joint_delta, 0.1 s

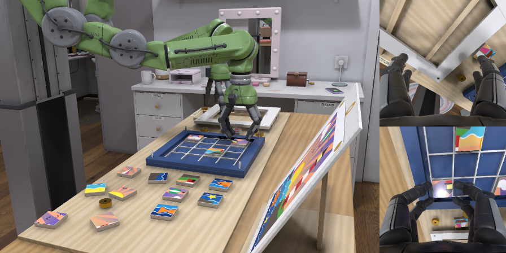R joints -25 34 24 37 141 117 -12, 591 45 58, 0 0 -100, -100 2 0, 40, tips 18 -28 146, 18 28 146, -18 28 146, -18 -28 146. L joints 12 -22 67 65 125 142 -118, 454 278 85, 0 0 -100, 64 -77 0, 126, tips 18 74 147, 18 -74 147, -18 -74 147, -18 74 147. Torso joints 790. Base. Camera 847 -983 400, -36 89 -29, 93 37 -3

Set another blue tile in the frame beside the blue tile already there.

R528459546532467558533504t500499500i500503500m500502500r500499500 L499499500501500500500500 B500500500
